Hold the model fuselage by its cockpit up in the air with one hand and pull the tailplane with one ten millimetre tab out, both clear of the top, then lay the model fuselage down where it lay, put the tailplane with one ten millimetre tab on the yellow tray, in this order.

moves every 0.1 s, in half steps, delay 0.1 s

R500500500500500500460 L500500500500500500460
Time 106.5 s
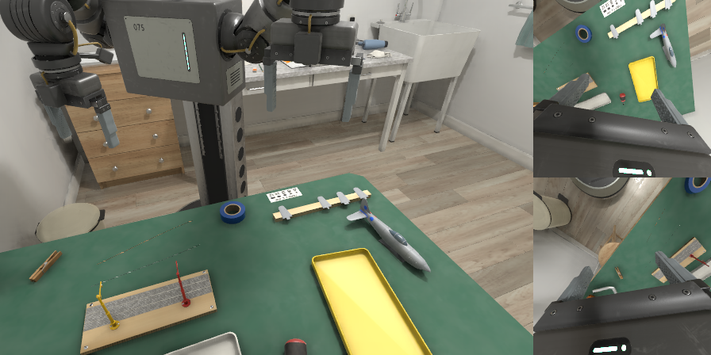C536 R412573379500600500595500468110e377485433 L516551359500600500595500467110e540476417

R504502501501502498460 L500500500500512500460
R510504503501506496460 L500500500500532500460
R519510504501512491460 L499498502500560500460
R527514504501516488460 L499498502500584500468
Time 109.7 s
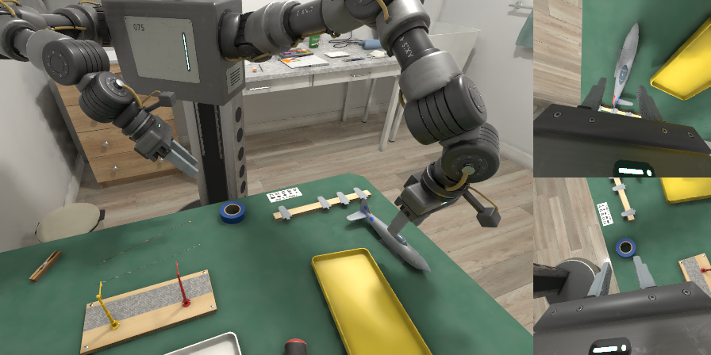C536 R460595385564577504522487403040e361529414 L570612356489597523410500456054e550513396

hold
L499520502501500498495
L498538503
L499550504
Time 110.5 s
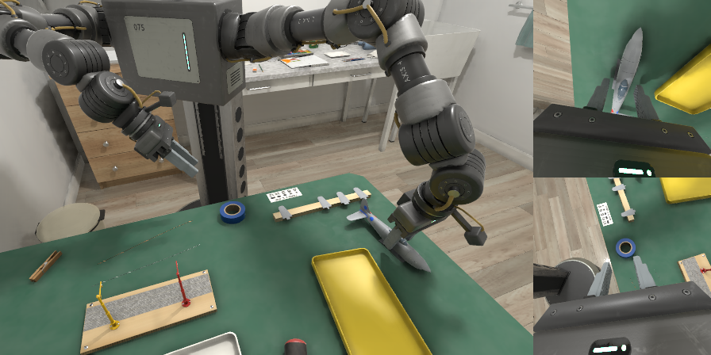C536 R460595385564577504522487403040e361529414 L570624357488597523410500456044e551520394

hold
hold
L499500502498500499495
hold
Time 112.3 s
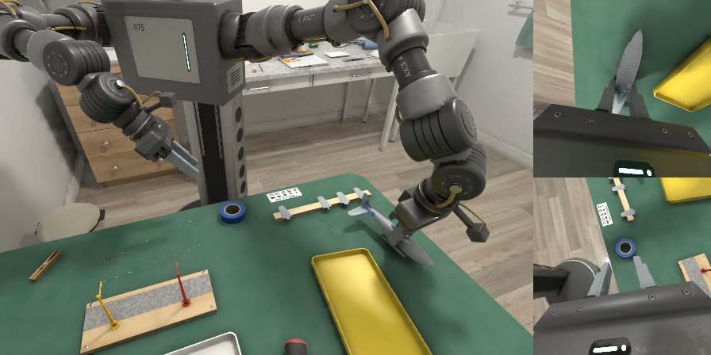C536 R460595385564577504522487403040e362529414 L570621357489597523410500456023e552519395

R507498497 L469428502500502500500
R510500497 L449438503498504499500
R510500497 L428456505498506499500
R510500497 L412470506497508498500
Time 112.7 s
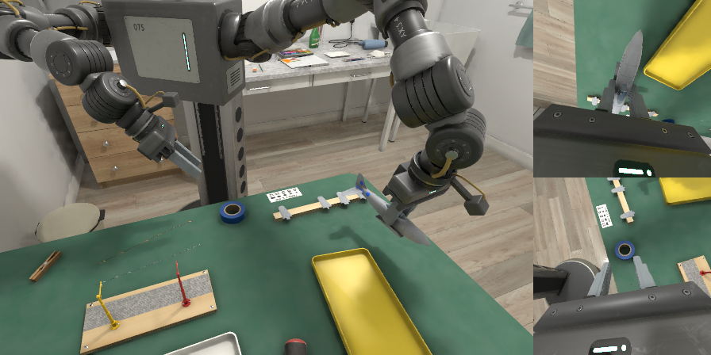C536 R462595384564577504522487403040e363529414 L562606357490597522410500457023e550507398

R508502499 L404484508497508498500
R507502500 L398490506497508498500
R507504500 L398494506497508498500
R506504499 L401494505496508499500
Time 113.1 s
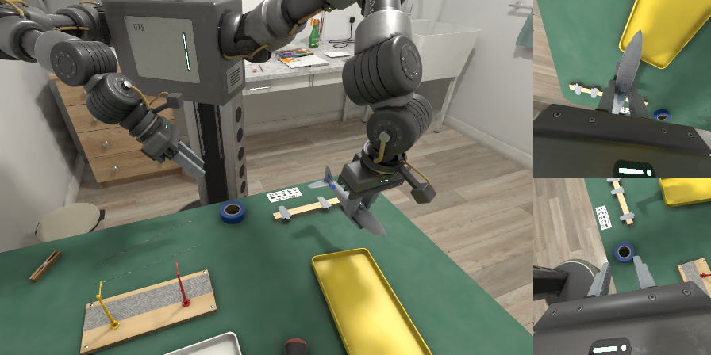C536 R464595384564577504522487403040e366529414 L542603359493598520407501463023e547499401

R504504498 L399494507496508499500
R503502500 L399494507496508499500
R503502502 L399494507497508498500
R502504501 L401494505497508498500e465494480
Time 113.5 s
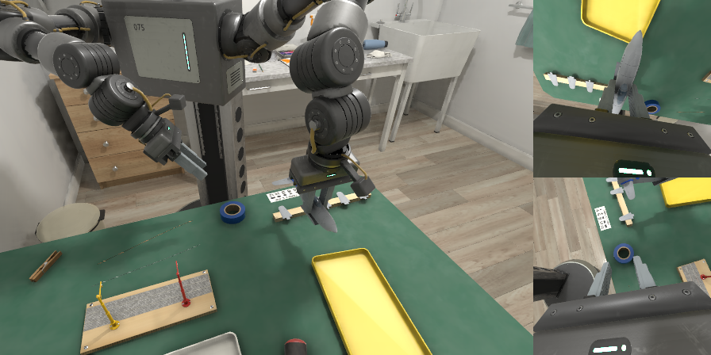C536 R465596384564577504522487403040e367530414 L521602360496598517405501468023e542495399

R502504501 L398494506497508498500e469504478
L399494504496508499500e474514474
R503502502 L401494505496508499500e464510472
R503502500 L409494507498508499500e462512471
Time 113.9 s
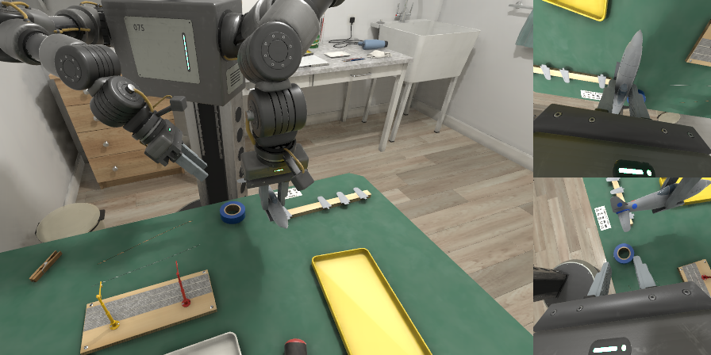C536 R465596384564577504522487403040e367530414 L500601361499599514404502474023e535496394

R502504501 L428496505498506499500e465508477
R502502501 L446498503e472502485
L470498501497502500500e481498492
R503500500 L489498502
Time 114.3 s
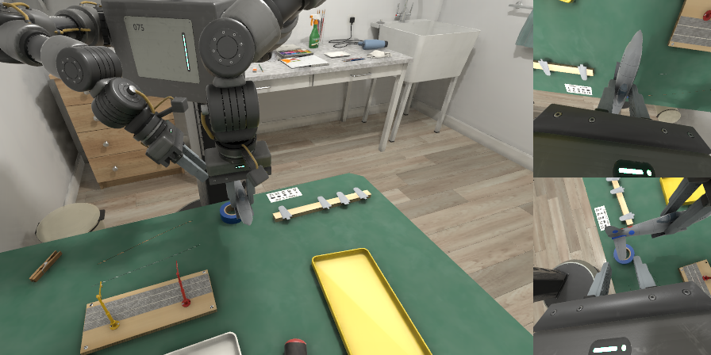C536 R466597384564577504522487403040e368531414 L486600362500599513403503477023e527497390

hold
L500500500
hold
hold
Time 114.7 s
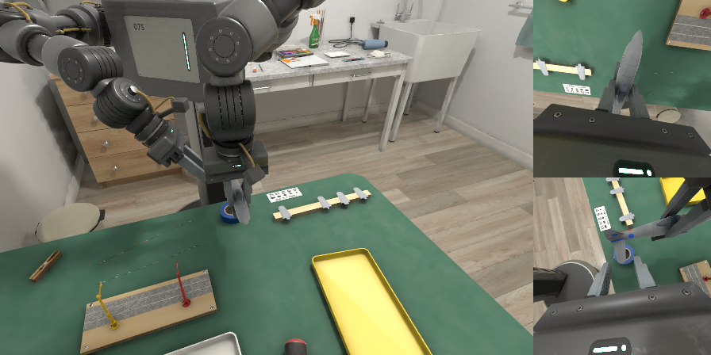C536 R466597384564577504522487403040e368531414 L486600362500599512403503478023e526497389

hold
hold
R507510500501498498495
R512520501
R516524502
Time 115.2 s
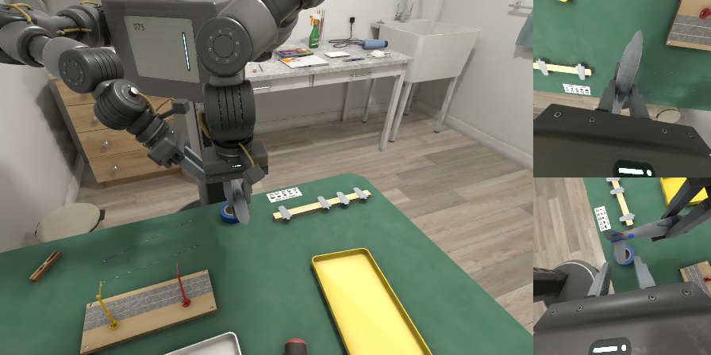C536 R467598384564576504522487403040e368531414 L486600362500599512403503478023e526497389

R519522501500500497500
R518518503
R512514501
R504508501
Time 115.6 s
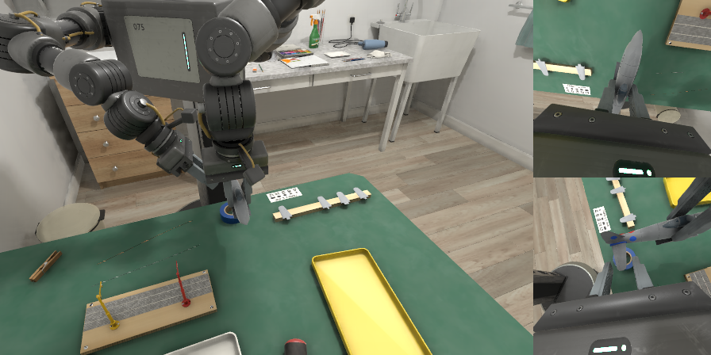C536 R471603384565575505522487403035e371535413 L486600362500599512403503478023e526497389

hold
R500500500
R500500500500500500495
hold
hold
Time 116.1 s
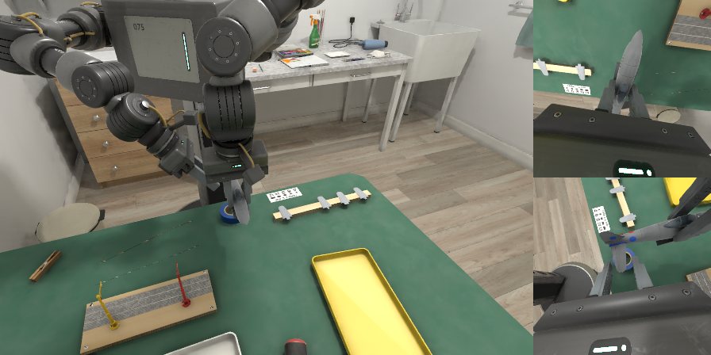C536 R471604384565575505522487403035e372536413 L486600362500599512403503478023e526497389

R500498500500500500495
hold
R500500500500500500495
R499500502
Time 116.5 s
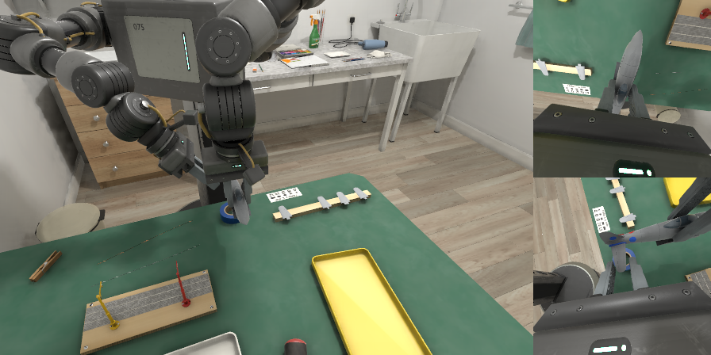C536 R471604384565576505522487403026e372536413 L486600362500599512403503478023e526497389

R499500502500500500495
hold
R500500500500500500495
hold
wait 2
